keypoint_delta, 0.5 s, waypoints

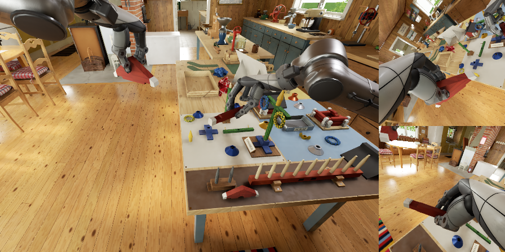R 139 284 439, -40 91 -10, -50 -13 86, 13, tips 16 35 134, 26 64 136, 7 64 135, -11 47 60. L -144 142 436, -15 96 25, -49 15 -86, 12, tips 16 -35 134, 26 -63 136, 7 -64 136, -11 -46 60. Base. Head 0 38. Camera 645, 0 61 79, 100 0 0

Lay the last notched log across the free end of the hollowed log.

R500500501493499510505502490t503520493i497487495m500492496r500500500 L499500501507499510494502489t501477491i498511496m499511495r500501501 B502459553 E500500
